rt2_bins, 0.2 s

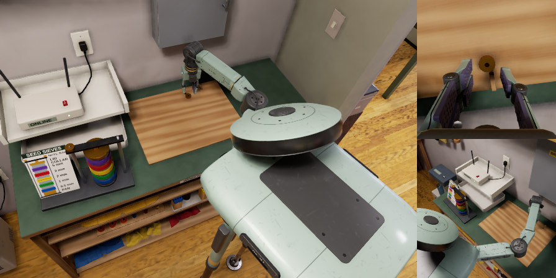R 798 -268 870, 6 -3 -100, 41 91 0, 42. Base. Camera -50 462 1975, 40 -44 -80, -64 -76 11

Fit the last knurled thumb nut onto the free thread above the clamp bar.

0 130 128 121 127 127 129 166 128 128 128
